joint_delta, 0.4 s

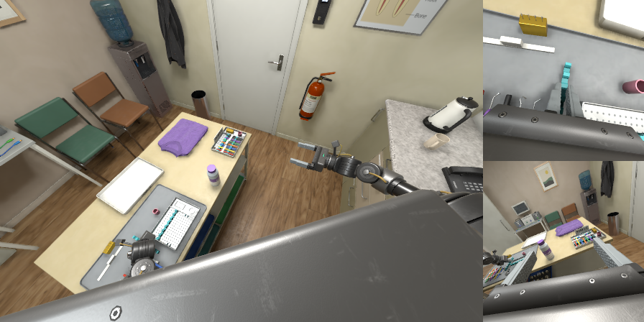R joints -10 57 -16 94 -14 31 -131, 478 -378 298, 69 71 -16, 70 -70 -15, 110. L joints -11 26 -35 87 41 -55 -126, 353 416 23, 38 45 -81, 76 -65 0, 11. Torso joints 933. Base. Camera 119 -19 881, 54 -15 -83, -26 -96 0

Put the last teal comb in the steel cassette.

R499500500500500500500500 L486537472578509483457489 B500500500
